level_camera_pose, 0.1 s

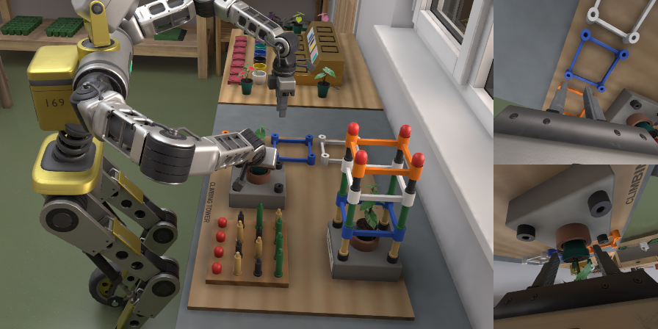R 51 743 1108, 16 70 70, -98 0 22, 64. L 124 713 1361, 0 100 0, 14 0 -99, 30. Base. Camera 854, 1 56 83, 100 -3 0
R513686527516570570402500522064 L531678590500600500514500401030 B500500500

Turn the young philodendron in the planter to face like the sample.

R513686527516570570402500522061
